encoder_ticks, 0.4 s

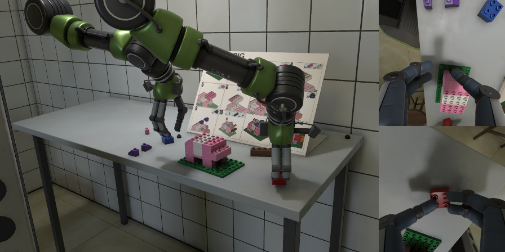R joints 22 10 54 45 -62 83, 488 -313 760, 0 1 -100, -59 -81 -1, 15, tips 0 -16 129, 12 16 130, -12 16 130. L joints -58 -3 84 -41 -76 -92, 329 -50 836, 0 0 -100, 93 36 0, 32, tips 0 25 146, 12 -24 147, -12 -24 147. Torso joints 786. Base. Camera -20 -894 1138, 41 86 -31, 89 -45 -6
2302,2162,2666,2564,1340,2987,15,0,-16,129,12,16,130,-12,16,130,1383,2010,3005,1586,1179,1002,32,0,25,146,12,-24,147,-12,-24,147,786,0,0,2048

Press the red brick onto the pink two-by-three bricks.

2302,2153,2695,2557,1326,3003,0,0,-5,123,12,8,127,-12,8,127,1383,2010,3006,1586,1179,1002,32,0,25,146,12,-24,147,-12,-24,147,786,0,0,2048
